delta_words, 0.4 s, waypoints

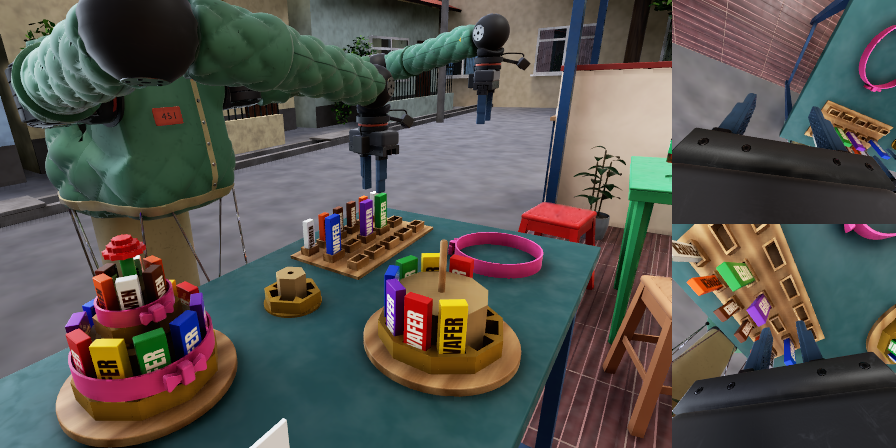R 75 234 891, 0 100 0, 61 0 -80, 34. L 394 124 1140, 0 100 0, -48 0 -88, 74. Base. Camera 391, -1 34 94, 100 4 0

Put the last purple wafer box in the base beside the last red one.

R left 14 down 13 away 39 ccw 12 L right 0 B500500500
